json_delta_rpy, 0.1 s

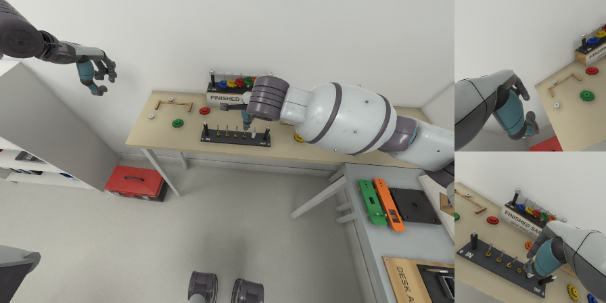R 646 6 99, 4 5 -100, 100 6 4, 0, tips 21 42 153, 24 71 155, 9 55 81. L 639 490 206, 1 1 -100, -100 -5 -1, 18, tips 24 -31 133, 26 -85 136, 9 -54 93. Base. Camera 205 11 576, 53 8 -84, 15 -99 0

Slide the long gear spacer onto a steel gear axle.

{"right": {"position": {"x": -0.5, "y": -0.6, "z": -12.5}}}
